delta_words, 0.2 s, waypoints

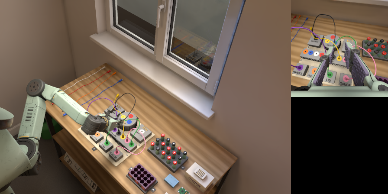R -96 1149 943, 42 63 65, 84 0 -54, 28. Base. Camera 2170, 3 71 70, 100 -4 0

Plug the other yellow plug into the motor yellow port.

R right 1 up 49 away 10 tipnear 2 cw 8 tipleft 2 B500500500
